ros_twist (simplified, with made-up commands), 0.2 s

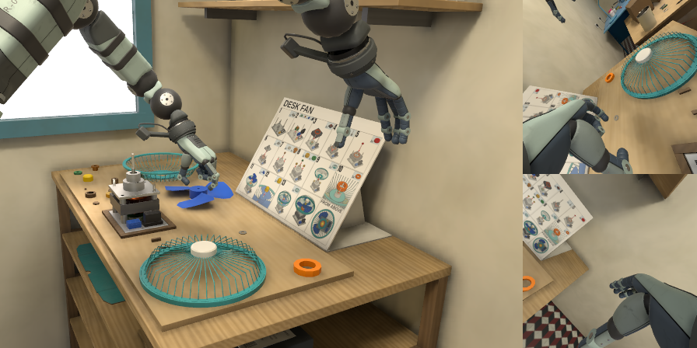R 621 -262 311, 0 0 -100, 100 0 0, 81, tips 13 -10 103, 18 89 104, 3 90 105, -11 90 102. L 554 182 107, 0 -1 -100, -51 86 -1, 34, tips 13 -8 93, 13 -71 95, 5 -36 63, -8 -34 55. Base. Camera 122 -782 469, 50 81 -30, 86 -52 4

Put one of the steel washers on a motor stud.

right_twist: {linear: {x: 0.000, y: 0.000, z: 0.000}, angular: {x: 0.00, y: 0.00, z: 0.00}}
right_gripper: {position: 0.081}
right_thumb: {thumb_x: 0.000, thumb_y: 0.000, thumb_z: 0.000}
right_index: {index_x: 0.000, index_y: 0.000, index_z: 0.000}
right_middle: {middle_x: 0.000, middle_y: 0.000, middle_z: 0.000}
right_ring: {ring_x: 0.000, ring_y: 0.000, ring_z: 0.000}
left_twist: {linear: {x: 0.139, y: -0.138, z: -0.096}, angular: {x: 0.00, y: 0.00, z: 0.00}}
left_gripper: {position: 0.020}
left_thumb: {thumb_x: 0.005, thumb_y: -0.035, thumb_z: -0.001}
left_index: {index_x: 0.005, index_y: 0.034, index_z: -0.001}
left_middle: {middle_x: 0.000, middle_y: 0.000, middle_z: 0.000}
left_ring: {ring_x: 0.000, ring_y: 0.000, ring_z: 0.000}
cmd_vel: {linear: {x: 0.000, y: 0.000}, angular: {z: 0.00}}
